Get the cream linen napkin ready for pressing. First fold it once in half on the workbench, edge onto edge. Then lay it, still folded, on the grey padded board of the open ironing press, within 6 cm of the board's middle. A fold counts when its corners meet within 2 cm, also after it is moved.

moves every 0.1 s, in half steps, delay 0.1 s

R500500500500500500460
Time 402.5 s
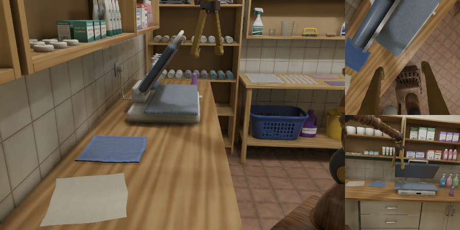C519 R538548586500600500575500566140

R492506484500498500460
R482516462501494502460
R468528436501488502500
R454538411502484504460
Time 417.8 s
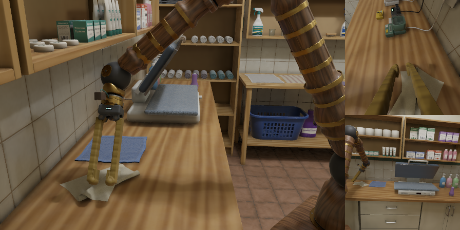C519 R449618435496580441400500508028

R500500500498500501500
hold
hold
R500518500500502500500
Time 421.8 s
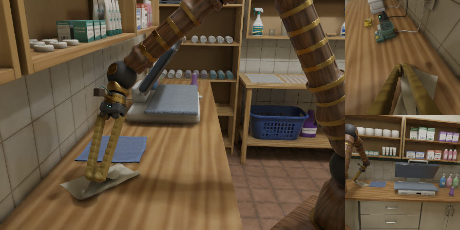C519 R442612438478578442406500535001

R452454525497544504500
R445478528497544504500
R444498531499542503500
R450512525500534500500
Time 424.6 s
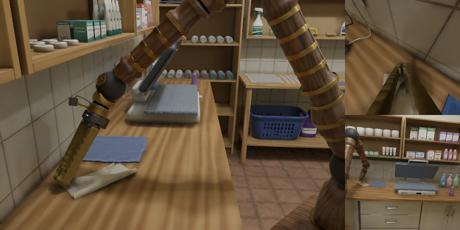C519 R413626451456581462435500576001

hold
R500500500
hold
hold
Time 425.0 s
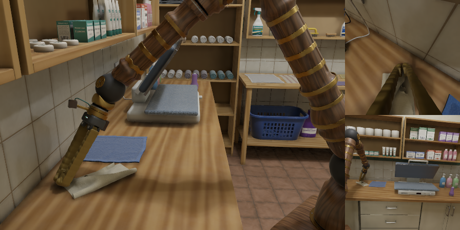C519 R413628452456582462435500576001

hold
hold
hold
hold
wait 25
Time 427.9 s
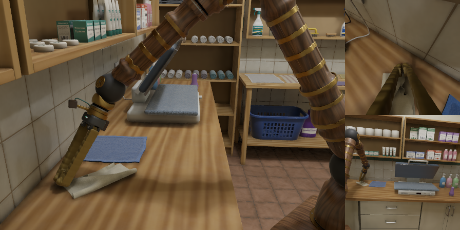C519 R413628452456582462435500576001

hold
hold
hold
hold
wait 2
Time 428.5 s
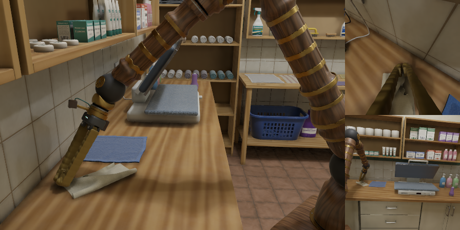C519 R413628452456582462435500576001

hold
hold
hold
hold
hold
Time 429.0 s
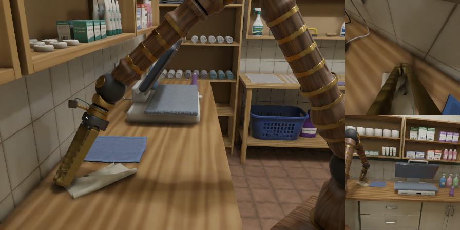C519 R413628452456582462435500576001

hold
hold
hold
hold
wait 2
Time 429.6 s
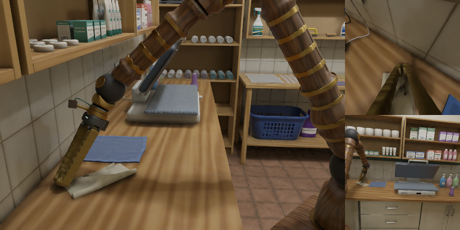C519 R413628452456582462435500576001

hold
hold
hold
hold
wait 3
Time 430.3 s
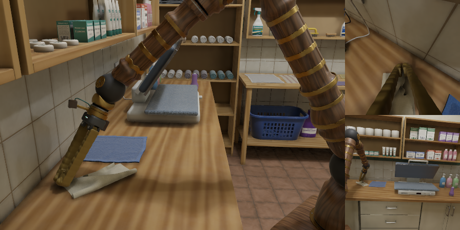C519 R413628452456582462435500576001

hold
hold
hold
hold
hold
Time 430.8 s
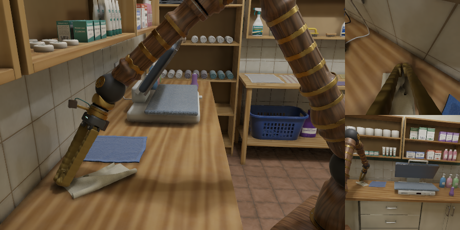C519 R413628452456582462435500576001

hold
hold
R500500500500500500527
hold
hold
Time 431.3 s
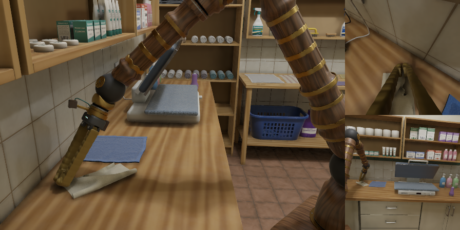C519 R413628452456582462435500576001

hold
hold
hold
hold
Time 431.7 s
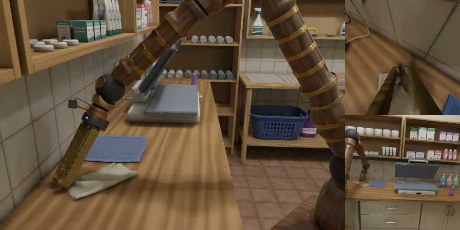C519 R413628452456582462435500576020

hold
hold
R493498510
R483500521
R477500526
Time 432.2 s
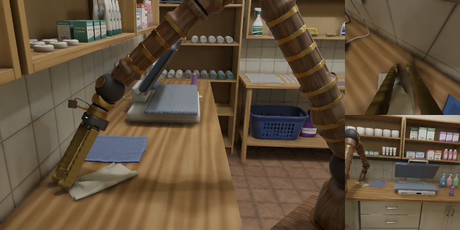C519 R413628452456582463435500576028

R475500527
R480502523
R484506518
R490504511
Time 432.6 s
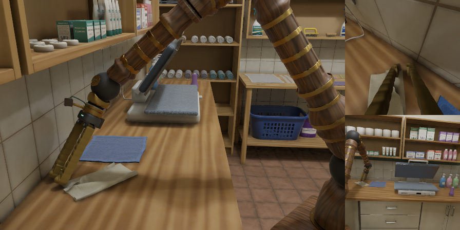C519 R408628458457582462435500576028

hold
R501500502
hold
R500498500
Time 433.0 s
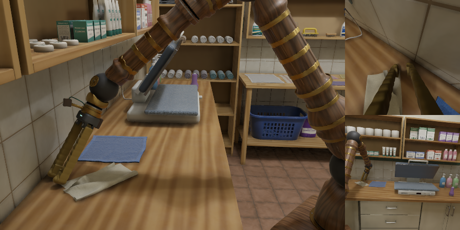C519 R406629459456582462435500576028

R502480499499500503500
R504458500495500504500
R526448512497502504500
R554454526502504499500
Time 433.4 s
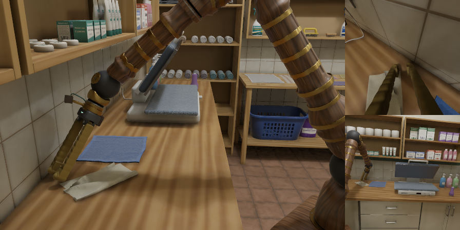C519 R407623460455580461435500576028

R578460534506506493500
R591474539508504489500
R594486545511502486500
R591494548513502481500
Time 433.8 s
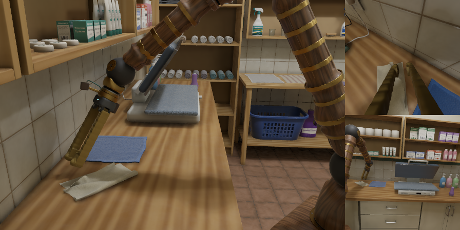C519 R422616466456583465438500578028

R586502548516498477500
R582506548519496475500
R568510541518496476500
R550508532513496481500
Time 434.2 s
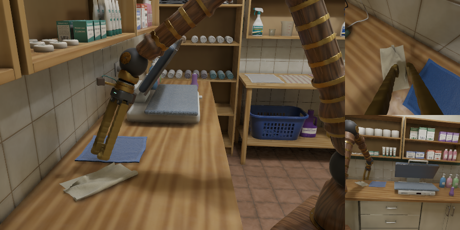C519 R442616478469592476437500578028

R527504520507498488500
hold
hold
R502500499502500499500
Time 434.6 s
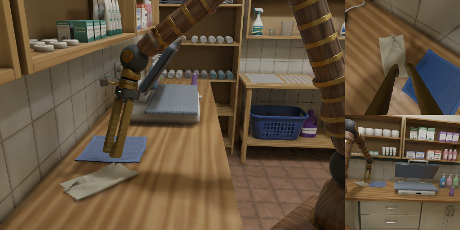C519 R447617481476595479436500577028

hold
R502502499
R509514487501500497500
R520526473503500496500
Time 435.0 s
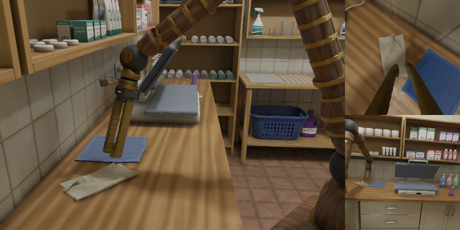C519 R448618481476595480436500577028

R526536466503502496500
R523542469503502496500
R516542482
R507534490
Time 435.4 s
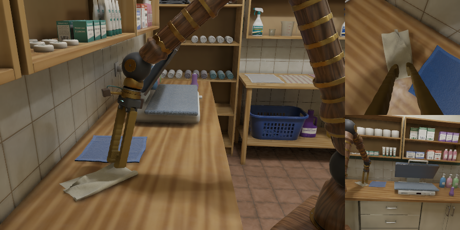C519 R452625475478596482437500578028

R514522487500512500500
R527510477500528500500
R537502470500536500500
R540502468500540500500
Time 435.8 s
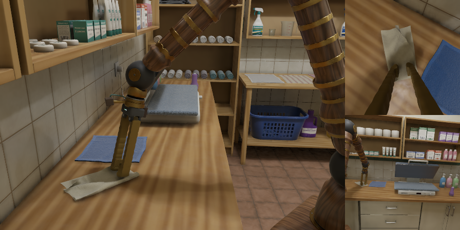C519 R456630472477596485445500584028

R539502466500542500500
R539500466497542499500
R529484478499530498500
R514464491499514498500
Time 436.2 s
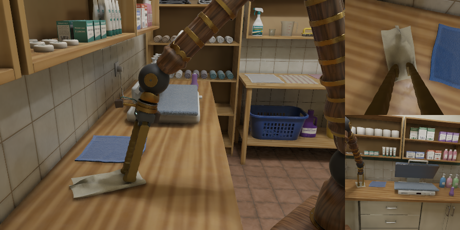C519 R464630465473596492473500596028

R496454515
R485458538
R482468546500500500500
R483476543
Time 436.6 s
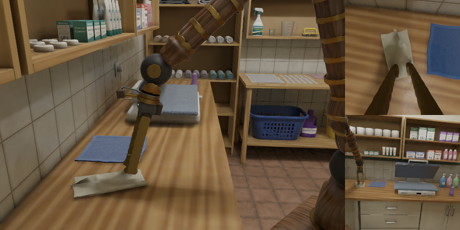C519 R464621469473596494479501598028

R489486529
hold
hold
hold
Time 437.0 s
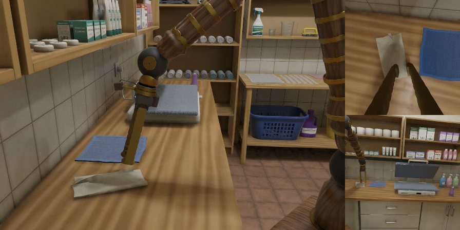C519 R462618474473596494479501598028

R499516503500496500500
R496534506500494500500
R495540504500494500500
R499534503
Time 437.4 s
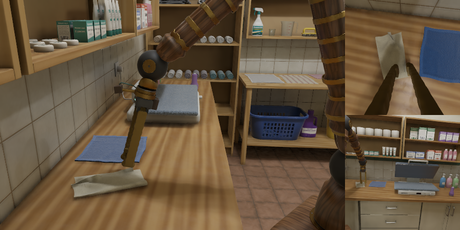C519 R461623474473596493476500597028

R501528502
R500524500
R500514500
hold
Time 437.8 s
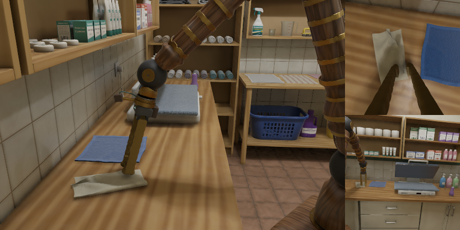C519 R461629474473596493475500597028

R500500500
hold
R500500500500500500472
hold
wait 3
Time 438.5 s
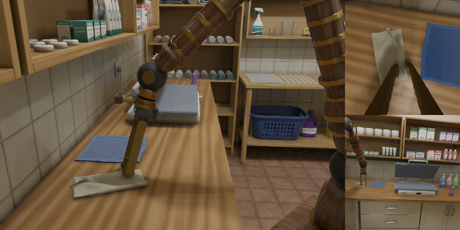C519 R461629474473596493475500597024

hold
hold
hold
hold
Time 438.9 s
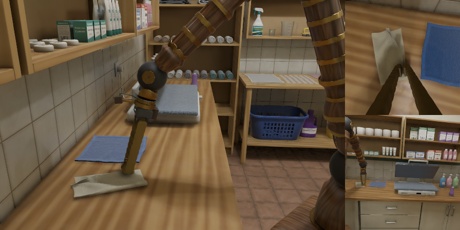C519 R461629474473596493475500597002

hold
hold
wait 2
R507480501500506500500
R516464506500516500500
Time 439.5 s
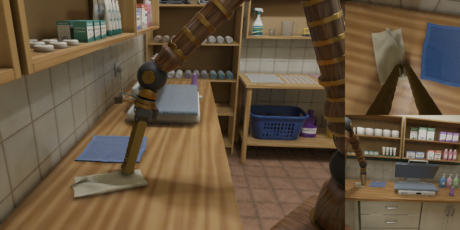C519 R461629474473596493476500597001

R528472513500528500500
R535494519500534500500
R527516516502528499500
R513526509502516499500
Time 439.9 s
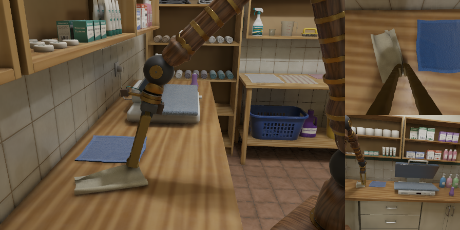C519 R467625477472596498496501600001

R506520504501508497500
R503506501500502500500
hold
hold
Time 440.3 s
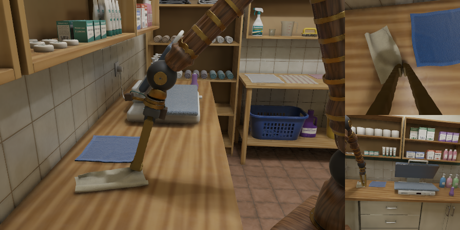C519 R468628478473596500501500600001

hold
R500498500500500500519
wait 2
R500500500
hold
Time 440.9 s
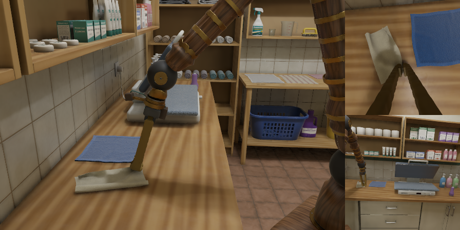C519 R468628478472596500501500600004

hold
hold
R496500511
R495502527
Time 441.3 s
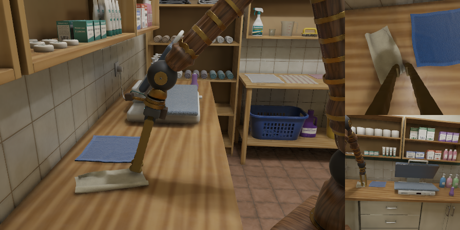C519 R468628479472596500501500600021

R495506531
R497508528
R500506518
hold
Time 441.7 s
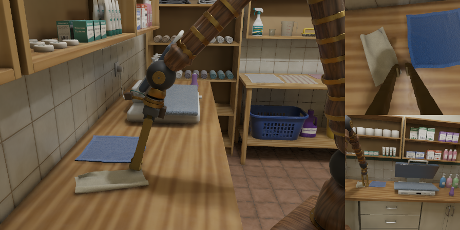C519 R467630484472596500501500600021

hold
R500480500
R496458497
R474448486500496504500
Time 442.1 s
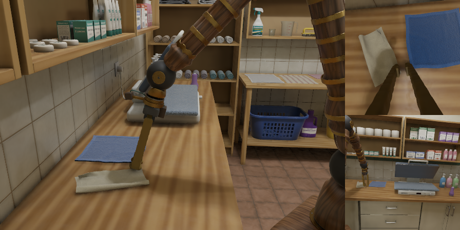C519 R467627485472596500501500600021

R447452472499492507500
R426464460500488509500
R414474452499486512500
R411484451500486513500
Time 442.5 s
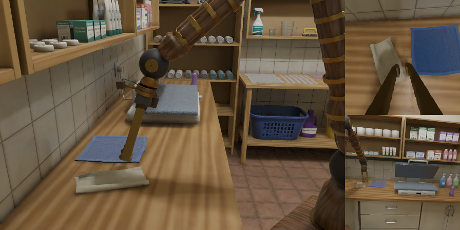C519 R455618478468595498494500600021

R414490452498486514500
R416496453498486514500
R418502457498488514500
R421506458495488513500
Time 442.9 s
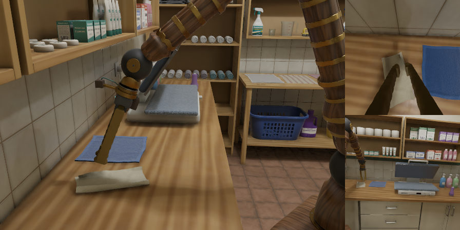C519 R436616468460592494484499599021

R426508460495488513500
R438506467497490512500
R456506476497492508500
R477500489498496505500
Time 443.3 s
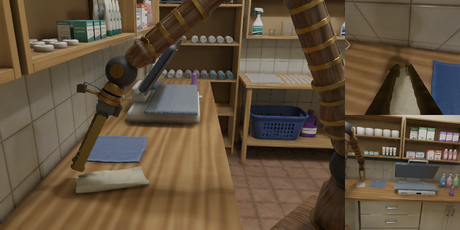C519 R423618460455589490477500597021

R492500497
hold
hold
R508516489
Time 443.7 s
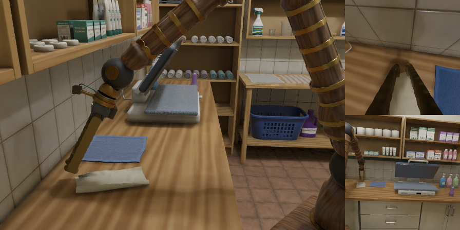C519 R420618458453588488475500597021

R515534480
R512542483
R506538495
R501528511
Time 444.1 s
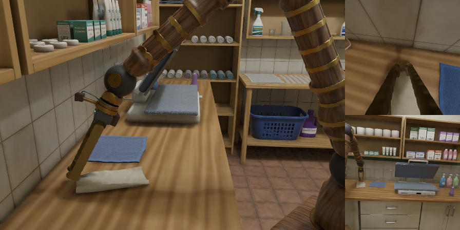C519 R422625456453587488476500597021

R496516524
R492508530
R492502535
R491500537
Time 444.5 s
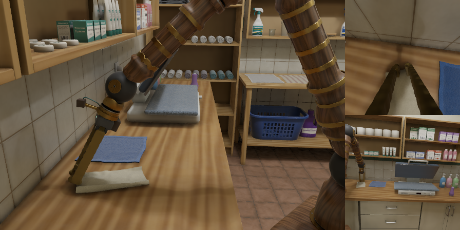C519 R421628461453587488475500597021

R490500536
R490502531
R493502528
R494502525
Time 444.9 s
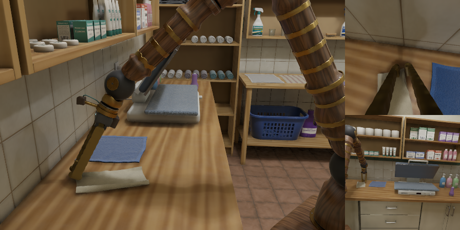C519 R419629468453587488475501597021

R494502520
hold
R499500503
hold
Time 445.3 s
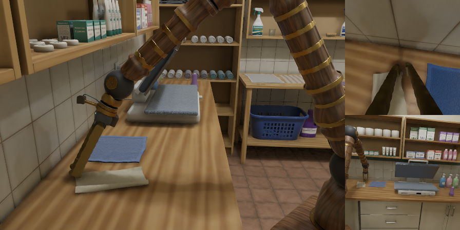C519 R418629471453587488475500597021

hold
R503474501
R504452500500504500500
R517452499501516497500
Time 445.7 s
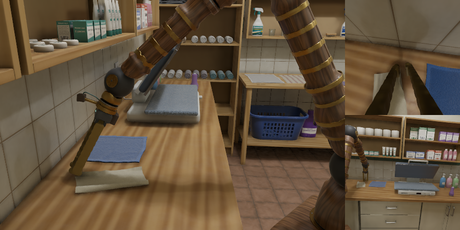C519 R418626471453587488476500597021

R530470497500528496500
R534480497501534497500
R537486498501536497500
R539492497500536496500
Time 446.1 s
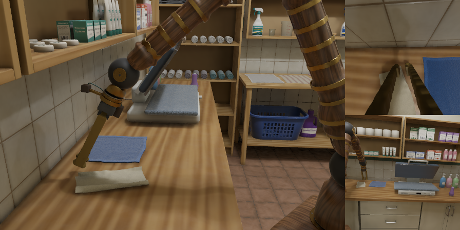C519 R424619471453588498496500600021

R539492497500536496500
R541494498499540494500
R545496497499542494500
R547494498498546496500
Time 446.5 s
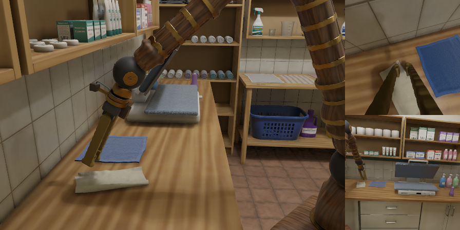C519 R434618471458590512528500596021

R552494498498552496500
R556496498497554495500
R557500495497554493500
R560502496497554493500
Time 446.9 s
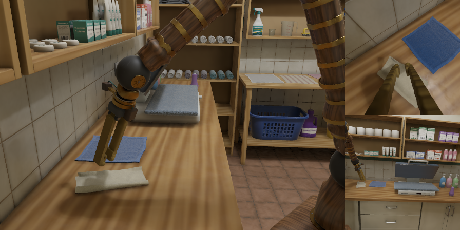C519 R446617470468591525562501578021

R559504494496554495500
R559506494496554495500
R559506494496554495500
R559506494496552495500
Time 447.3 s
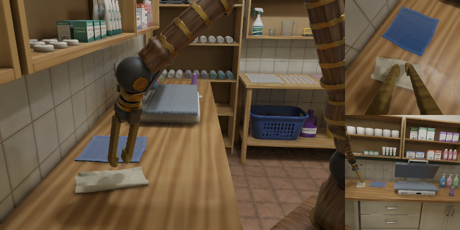C519 R457618469480593532586501552021

R555506494494546496500
R536504497496532497500
R514502498498516496500
R504500498
